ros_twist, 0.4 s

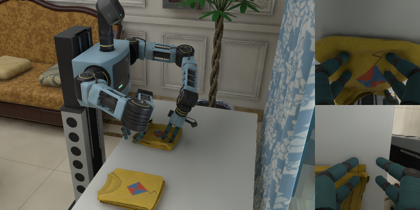R 182 -79 796, -28 0 -96, -96 1 28, 28, tips 19 -22 131, 19 22 131, -19 22 131, -19 -22 131. L 342 -2 788, -37 0 -93, -1 -100 0, 58, tips 18 37 131, 19 -37 131, -19 -37 131, -19 38 131. Base. Camera 637 -1226 1623, -25 85 -47, 96 28 0

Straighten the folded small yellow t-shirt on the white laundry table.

right_twist: {linear: {x: 0.000, y: 0.000, z: 0.000}, angular: {x: 0.00, y: 0.00, z: 0.00}}
right_gripper: {position: 0.028}
right_thumb: {thumb_x: 0.000, thumb_y: 0.000, thumb_z: 0.000}
right_index: {index_x: 0.000, index_y: 0.000, index_z: 0.000}
right_middle: {middle_x: 0.000, middle_y: 0.000, middle_z: 0.000}
right_ring: {ring_x: 0.000, ring_y: 0.000, ring_z: 0.000}
left_twist: {linear: {x: 0.009, y: 0.001, z: 0.000}, angular: {x: 0.00, y: 0.00, z: 0.00}}
left_gripper: {position: 0.058}
left_thumb: {thumb_x: 0.001, thumb_y: -0.003, thumb_z: 0.002}
left_index: {index_x: 0.000, index_y: 0.000, index_z: 0.000}
left_middle: {middle_x: 0.000, middle_y: 0.000, middle_z: 0.000}
left_ring: {ring_x: 0.000, ring_y: 0.000, ring_z: 0.000}
cmd_vel: {linear: {x: 0.000, y: 0.000}, angular: {z: 0.000}}
